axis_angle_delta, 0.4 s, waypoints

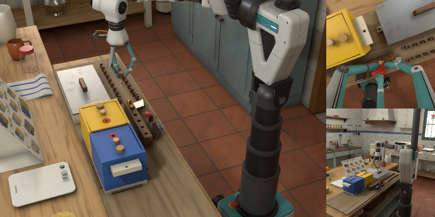R 456 -382 237, 0 0 -100, -85 -52 0, 16, tips 0 -13 199, 14 8 199, -13 7 199. Base. Camera 1084 1137 1212, -39 -72 -57, -87 48 -2

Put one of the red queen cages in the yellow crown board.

position: 8.2 9.4 2.7; rotation: -0.03 -0.01 1.00 12.4; gripper: 0.2; thumb: 0.0 1.2 -0.4; index: -1.7 -1.1 -0.7; middle: 1.7 -1.0 -0.7
base: 0.0 0.0 0.0
